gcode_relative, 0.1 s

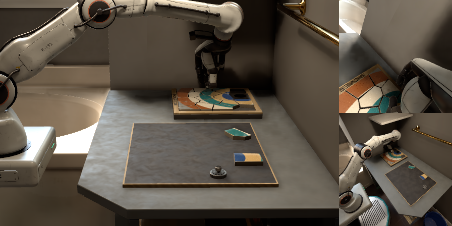R 676 341 43, 0 1 -100, -26 97 1, 24, tips 24 35 155, 24 99 157, 9 62 105, -14 57 92, -30 56 85. Base. Camera 520 -1418 535, 2 95 -32, 100 -2 0

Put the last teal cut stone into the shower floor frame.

G91 G1 X2.2 Y-18.3 Z4.1 A-0.1 B0.2 C-3.7 S24.5
